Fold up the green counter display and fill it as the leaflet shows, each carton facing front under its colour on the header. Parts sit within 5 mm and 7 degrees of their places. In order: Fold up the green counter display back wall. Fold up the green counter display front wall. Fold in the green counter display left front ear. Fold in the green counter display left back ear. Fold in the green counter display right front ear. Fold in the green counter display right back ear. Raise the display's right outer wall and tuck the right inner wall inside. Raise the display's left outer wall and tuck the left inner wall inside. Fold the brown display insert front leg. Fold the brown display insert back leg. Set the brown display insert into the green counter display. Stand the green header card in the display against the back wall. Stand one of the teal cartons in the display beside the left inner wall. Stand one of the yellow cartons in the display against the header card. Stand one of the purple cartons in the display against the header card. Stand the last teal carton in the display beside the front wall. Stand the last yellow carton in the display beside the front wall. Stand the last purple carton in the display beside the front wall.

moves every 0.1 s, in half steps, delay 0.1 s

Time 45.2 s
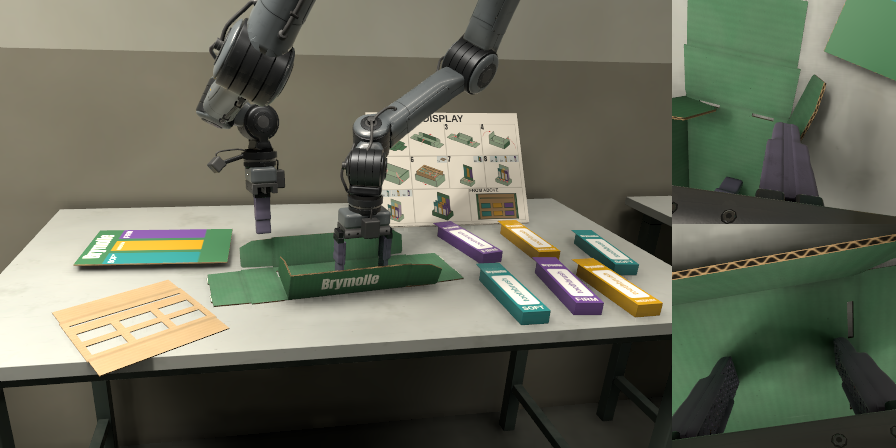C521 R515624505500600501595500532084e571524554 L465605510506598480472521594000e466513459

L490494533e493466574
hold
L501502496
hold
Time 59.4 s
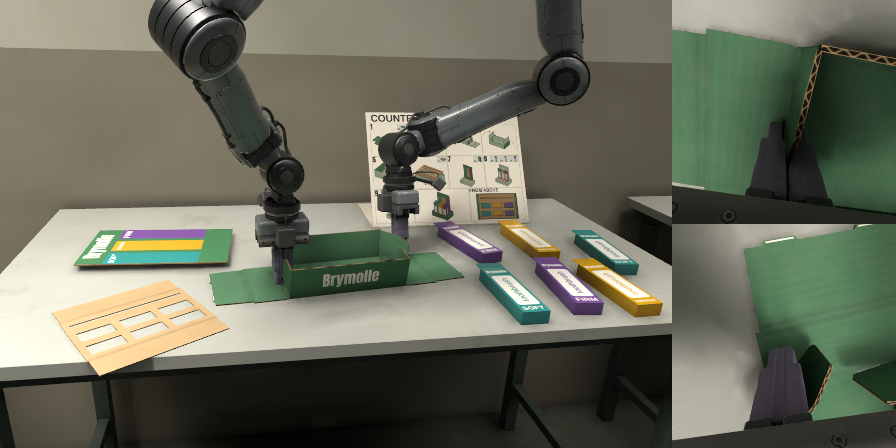C521 R536619522505599485530484406000e613526534 L476624490500600500596500529006e456509431

R467496458526500508500
R461502466521500506500
R461508477509500503500
R452508489
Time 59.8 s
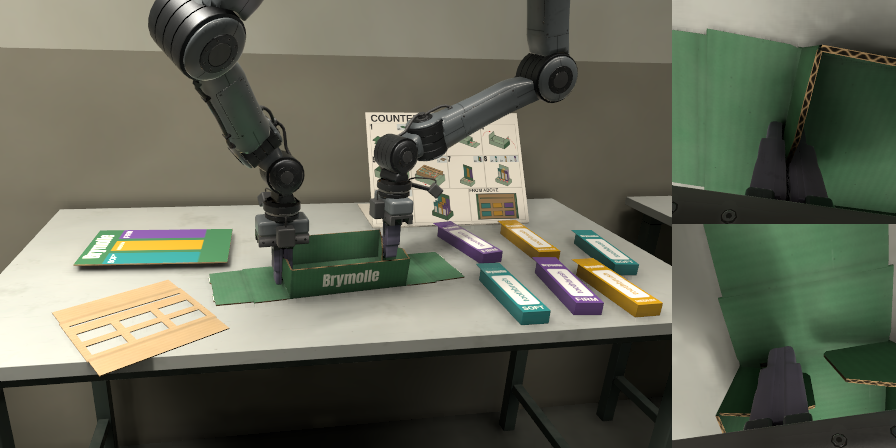C521 R528620514501600500530500405000e606527542 L476624490500600500596500529006e456509432

R448510502
R450510515
R460506524
R475504521
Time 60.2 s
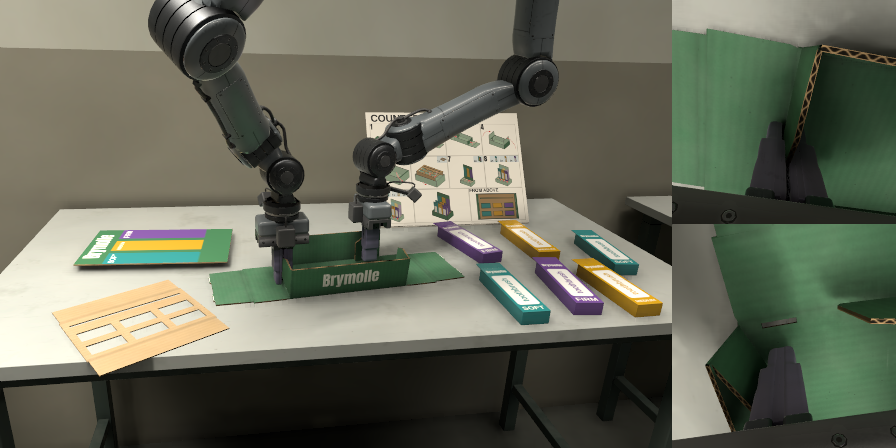C521 R518622517500600499530499405000e596529540 L476624490500600500596500529006e456509432

R491502511
hold
hold
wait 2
R506500500
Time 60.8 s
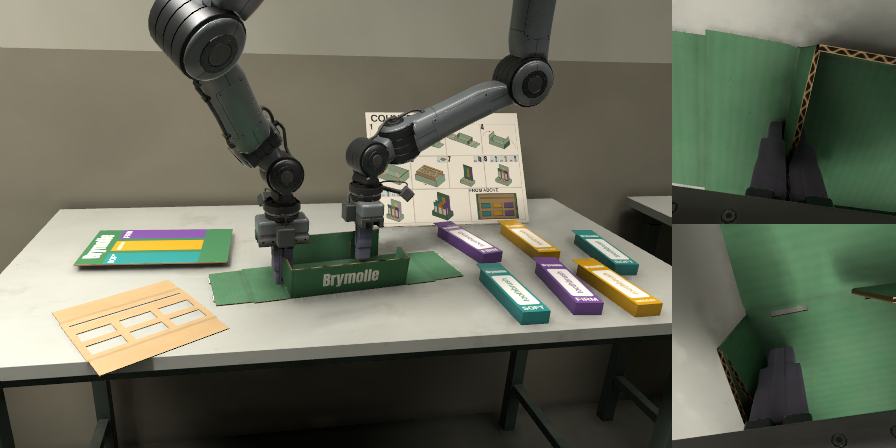C521 R516622518500600499531499405000e595529540 L476624490500600501596500530006e456509432

R527502487
R553504474
R566506482
R563506500
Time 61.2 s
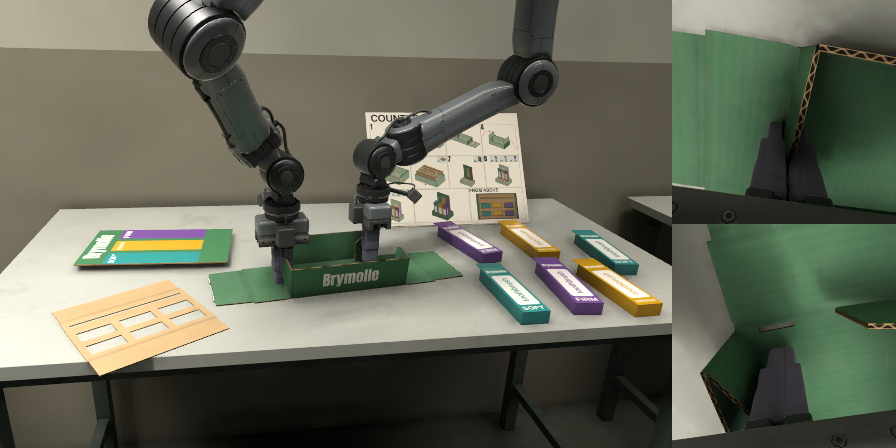C521 R524623514500600499530499405000e602528541 L476624490500600501596500530006e456509432

R554502516493500498500
R546492523486500496500
R532464521491500497500 L503508497
R518438511495500497500 L503504497500500500528
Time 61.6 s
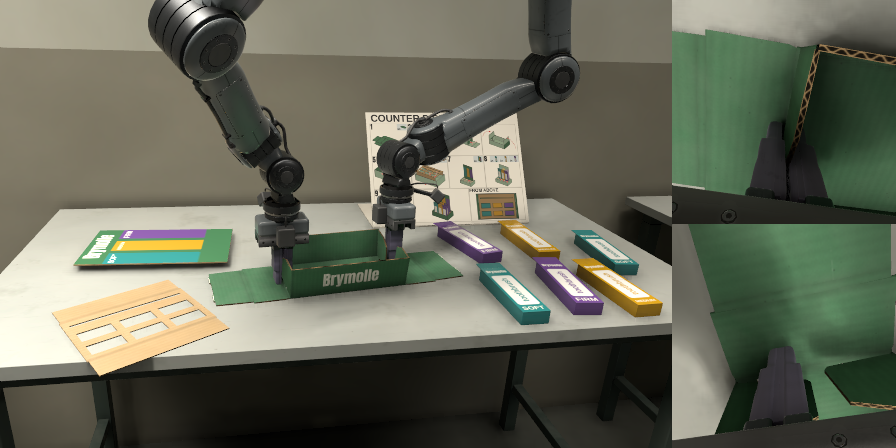C521 R535621518502600493530493405000e613526540 L476624490500600501596500530006e456509431

R503426501500500500500
R498432494503498501500
R509454495504484501500
R523476492503470501500
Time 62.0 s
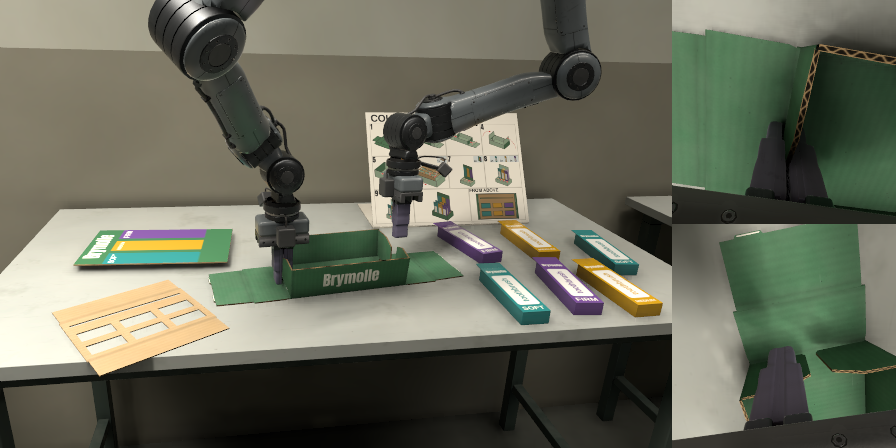C521 R536606518501600493532493406000e619524537 L476624490500600501596500530016e456509431

R528486495501464502500 L499504498
R527488493501462502500
R528490495501462502500
R527494499501462502500 L498498501500500500472
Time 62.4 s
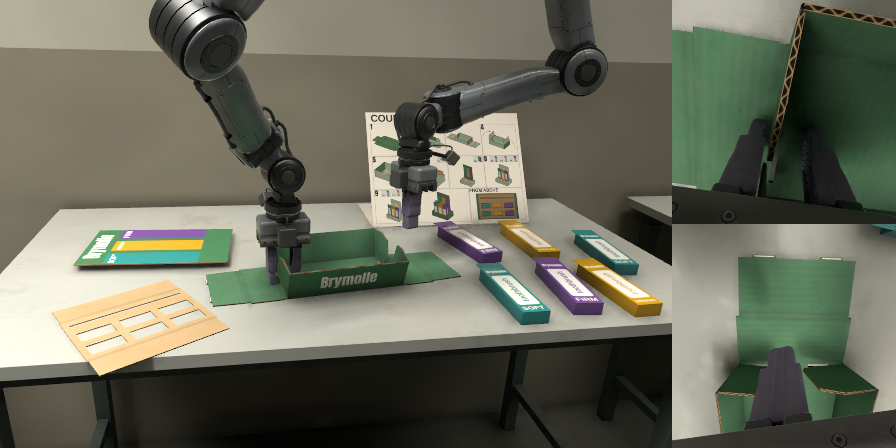C521 R542603517502600495557495418000e623522543 L477624490500600500596500530034e456509431

R530502501501464502500 L501478508
R530506503501464502500 L503458516
R531506504501464502500 L502468512
R531508504501464502500
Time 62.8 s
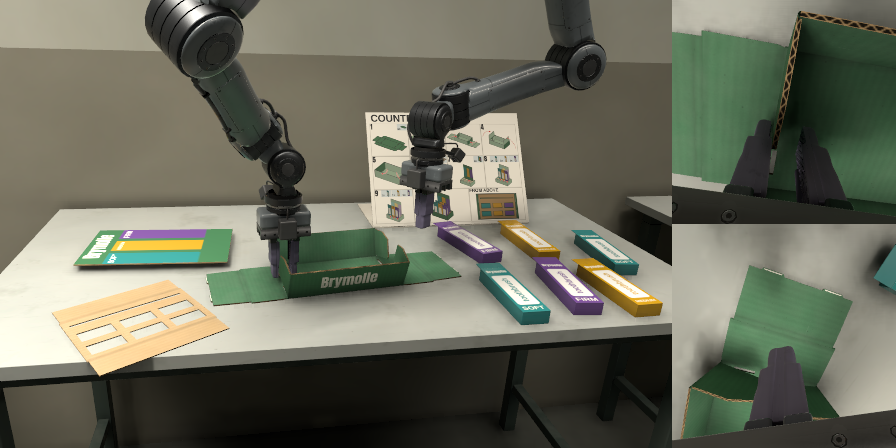C521 R548603517501600497578497437000e625519553 L477618492500600501596500530010e454507431

R532508502501462502500
R530506503501462502500 L501502502500500500497
R529506505501464504500
R531508504501464504500 L500502500
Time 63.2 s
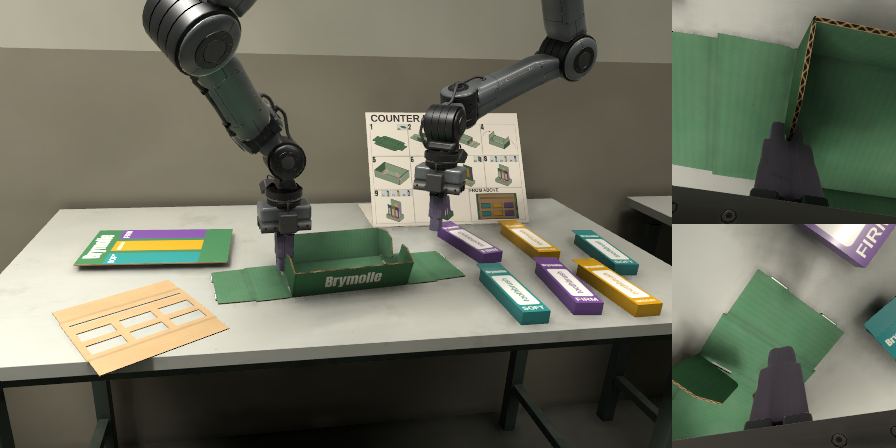C521 R555604518500600498592499462000e624515565 L477618492500600501596500530002e454507431

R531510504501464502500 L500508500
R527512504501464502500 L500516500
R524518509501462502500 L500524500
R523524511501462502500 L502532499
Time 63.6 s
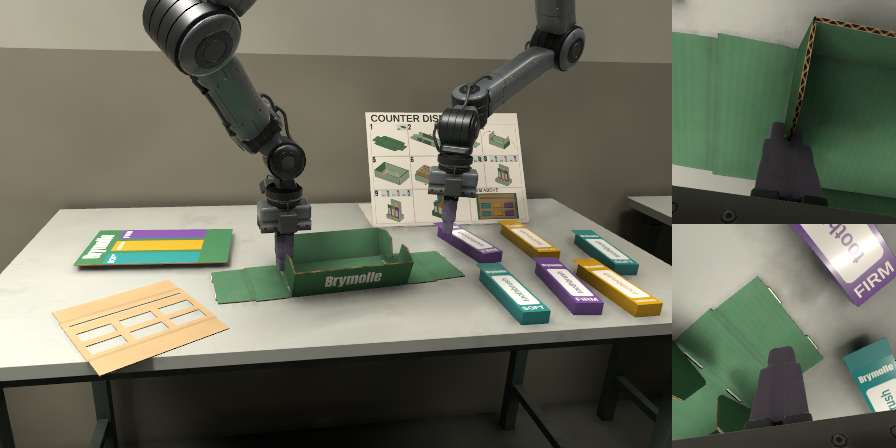C521 R561607519499600498599501489000e621511574 L477618492500600500596500529002e455507431

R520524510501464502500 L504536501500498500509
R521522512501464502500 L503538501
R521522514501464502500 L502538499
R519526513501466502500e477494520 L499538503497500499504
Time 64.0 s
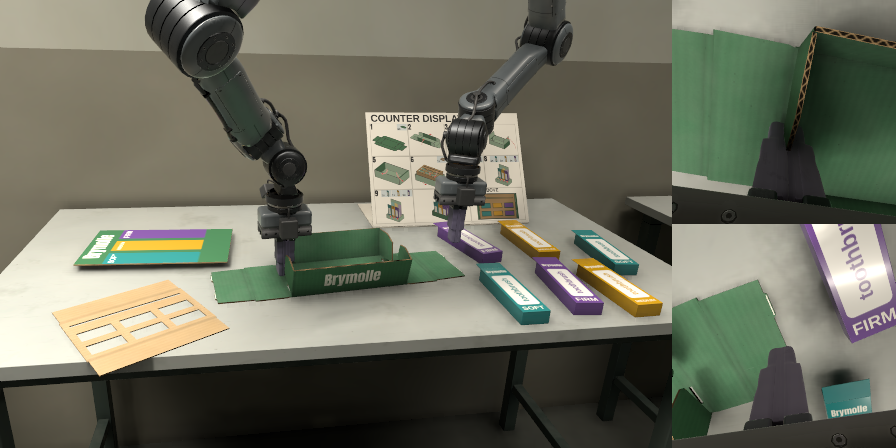C521 R565612521498600499598503518000e617509580 L477621492500600501595500530007e456508432

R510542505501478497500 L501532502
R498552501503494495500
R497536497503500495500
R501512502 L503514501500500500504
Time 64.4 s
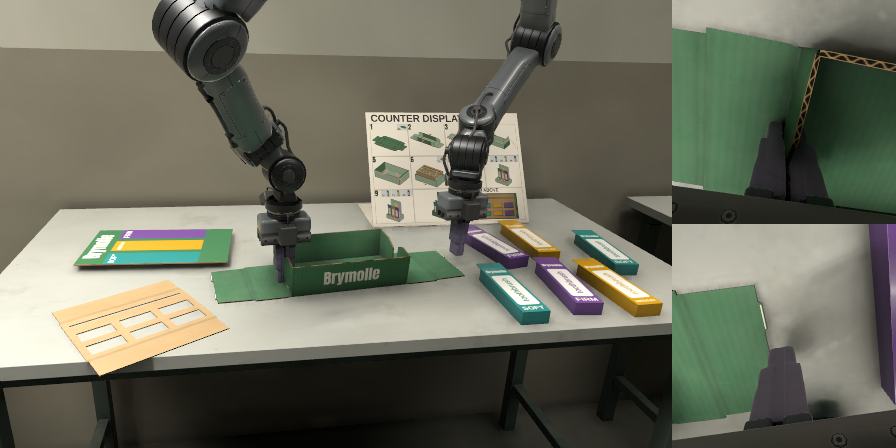C521 R567622521500600500595500530000e611513578 L477624492500600500595500530006e456509433

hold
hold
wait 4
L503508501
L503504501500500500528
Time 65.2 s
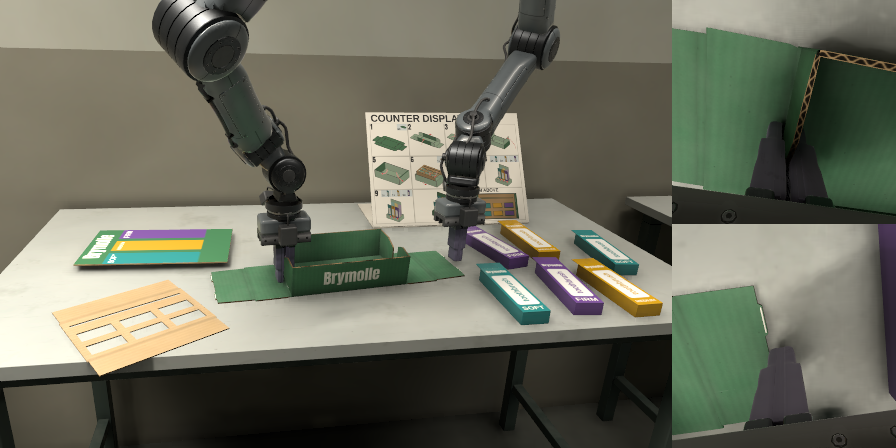C521 R566622522500600500595500530000e611513577 L477624492500600500595500530006e456509433

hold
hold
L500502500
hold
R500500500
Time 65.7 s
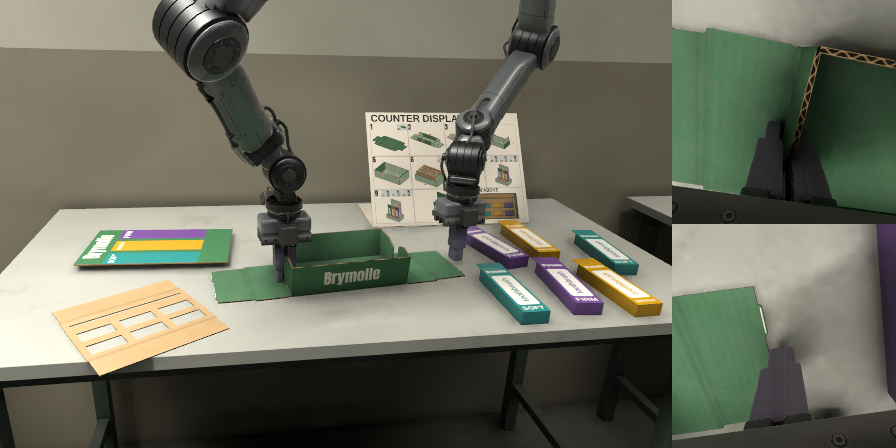C521 R567622522500600500595500530000e611513577 L477624492500600500596500530025e456509433

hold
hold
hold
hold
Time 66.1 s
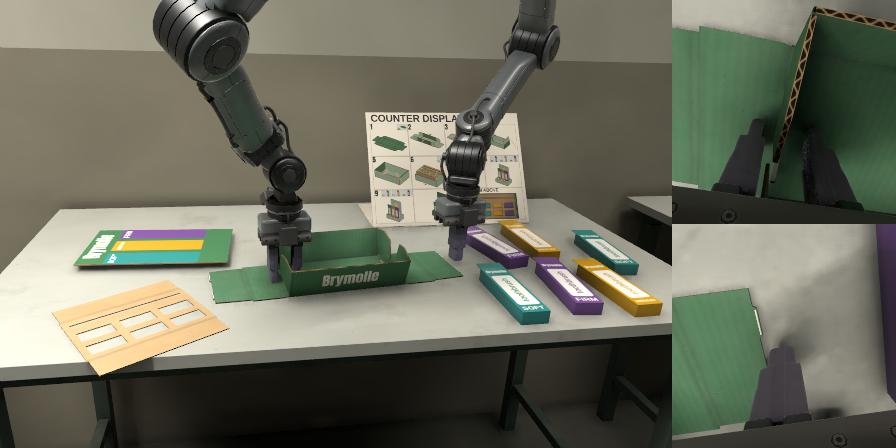C521 R567622522500600500595500530000e611513577 L477624492500600500596500530034e456509433

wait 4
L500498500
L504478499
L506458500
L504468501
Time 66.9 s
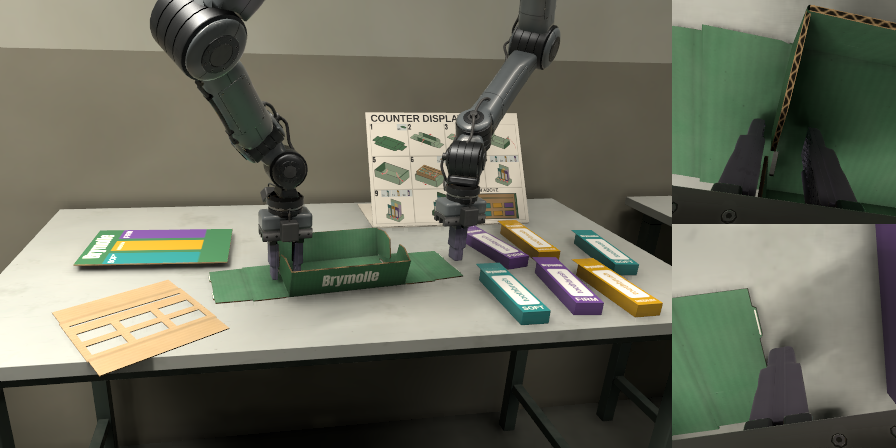C521 R567622522500600500595500530000e611513577 L478619492500600500595500530034e455508432

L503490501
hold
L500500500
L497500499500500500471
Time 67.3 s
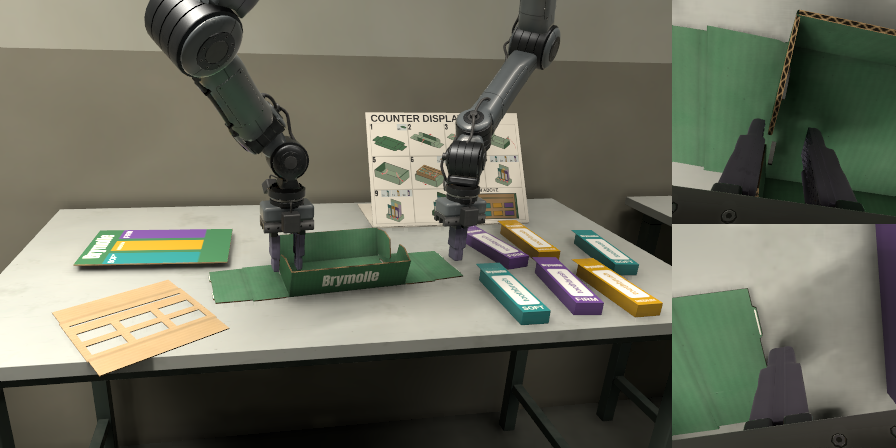C521 R567622522500600500595500530000e611513577 L478618492500600500595500530034e455508431

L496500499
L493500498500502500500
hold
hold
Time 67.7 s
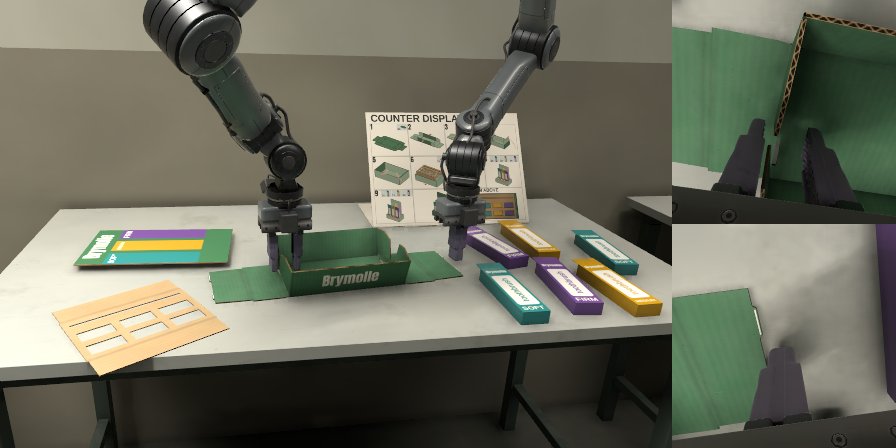C521 R567622522500600500595500530000e611513577 L477618492500600500596500529024e454507431

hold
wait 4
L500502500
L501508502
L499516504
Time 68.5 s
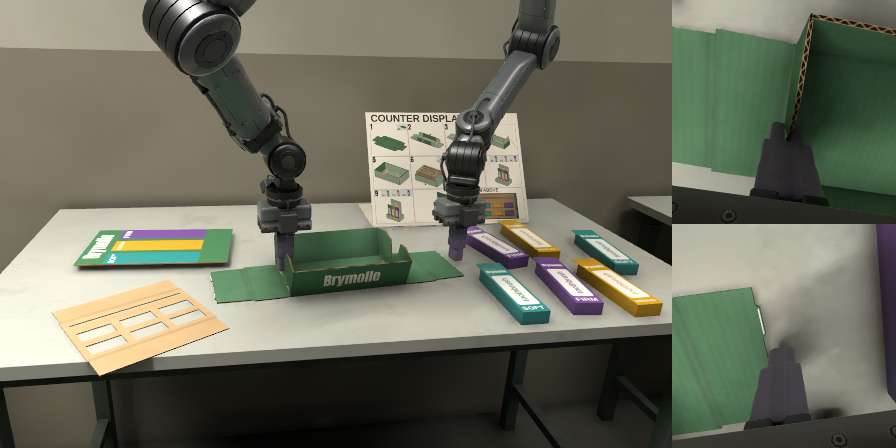C521 R567622522500600500595500530000e611513577 L477618492500600500596500529003e454507431

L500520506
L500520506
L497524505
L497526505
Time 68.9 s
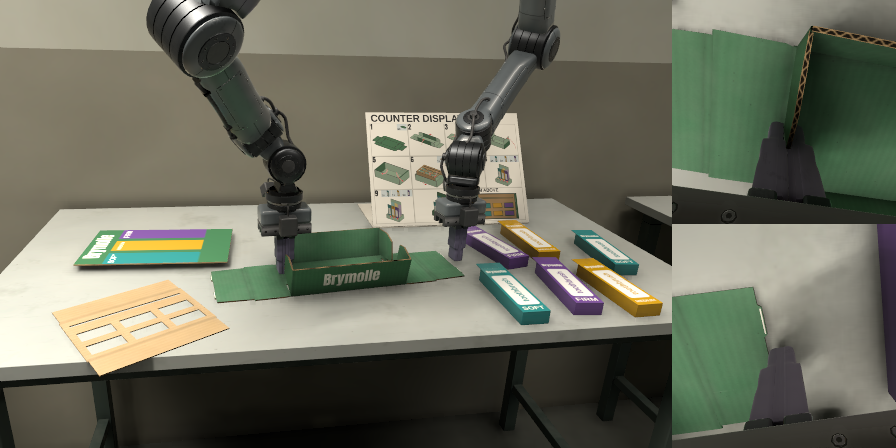C521 R566622521500600500595500530000e611513577 L477620493500600500596500529006e455508433

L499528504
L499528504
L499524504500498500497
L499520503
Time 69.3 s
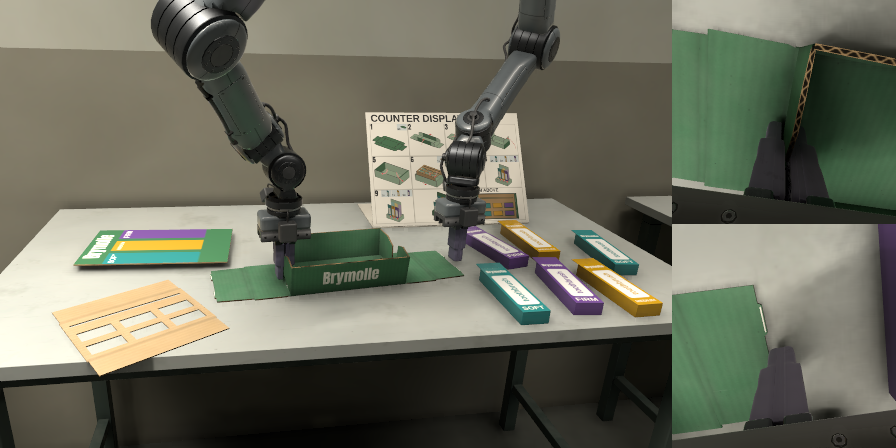C521 R566622521500600500595500530000e611513577 L477623493500600500596500529007e456509434

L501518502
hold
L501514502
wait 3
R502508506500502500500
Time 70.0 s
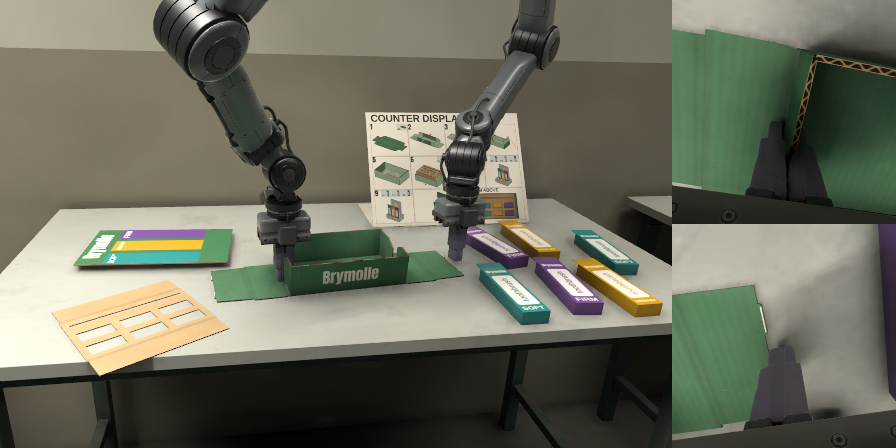C521 R566622522500600500595500530000e611513577 L477624493500600500596500529006e457509434

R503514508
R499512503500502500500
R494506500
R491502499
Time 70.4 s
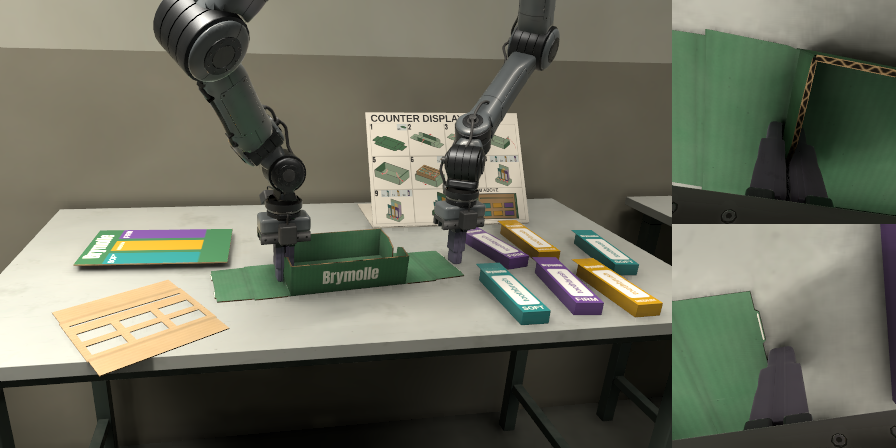C521 R566625522500600500596500529000e611514576 L477624493500600500596500529006e457509434

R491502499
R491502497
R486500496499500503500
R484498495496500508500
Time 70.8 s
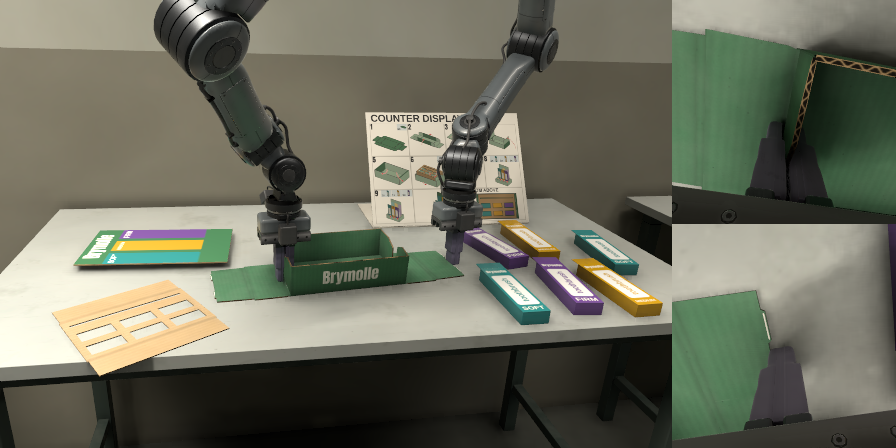C521 R565625522501600501596499529000e610514576 L477624493500600500596500529006e456509434

R482494496494500515500
R482488496492500521500
R482484496490500528500
R481482494489500531500
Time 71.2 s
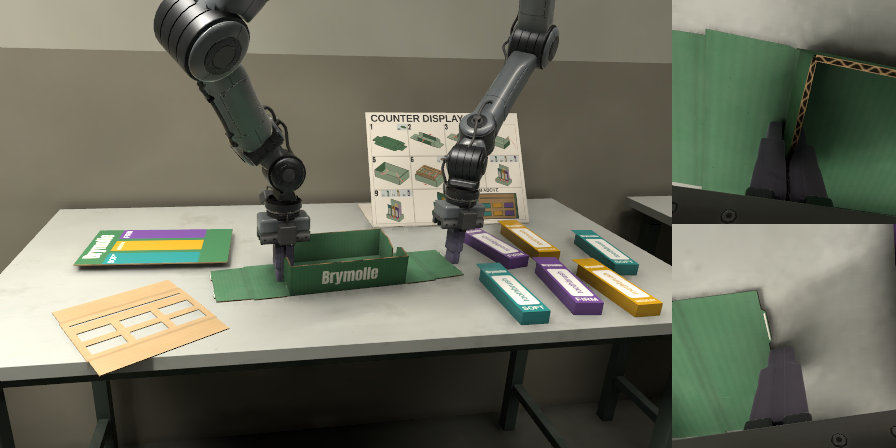C521 R565624522491600498595509529000e612511580 L476624493500600500596500529006e456509434

R481478494488500534500
R477474493489500535500
R475472494488500534500
R470474491490500528500
